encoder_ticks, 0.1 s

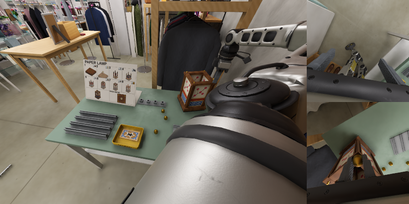R joints 59 121 -79 84 107 -76 125, 147 -675 253, 0 0 -100, -30 95 0, 23. L joints 110 105 -86 132 103 -111 81, 240 400 331, 0 0 -100, 79 -62 0, 110. Torso joints 458. Base. Head -50 45. Camera 92 -62 574, 46 -54 -71, -77 -64 0
2721,3420,1150,3001,3266,1180,3472,23,3299,3239,1071,3550,3214,789,2973,110,458,0,0,2048,1480,2559

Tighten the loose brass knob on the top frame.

2684,3423,1160,2998,3290,1198,3782,0,3299,3239,1071,3550,3214,789,2973,110,459,0,0,2048,1482,2559
